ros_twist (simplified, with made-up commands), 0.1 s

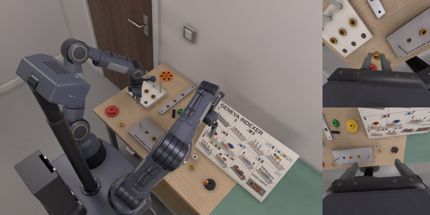R 453 -201 311, 0 0 -100, 0 -100 0, 110. L 445 220 133, 0 1 -100, -64 -77 0, 27. Base. Camera -132 -559 1292, 43 44 -79, 72 -69 0

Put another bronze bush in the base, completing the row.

right_twist: {linear: {x: 0.000, y: 0.000, z: 0.000}, angular: {x: 0.00, y: 0.00, z: 0.00}}
right_gripper: {position: 0.110}
left_twist: {linear: {x: -0.096, y: -0.198, z: -0.003}, angular: {x: -0.01, y: 0.02, z: -0.59}}
left_gripper: {position: 0.000}
cmd_vel: {linear: {x: 0.000, y: 0.000}, angular: {z: 0.00}}
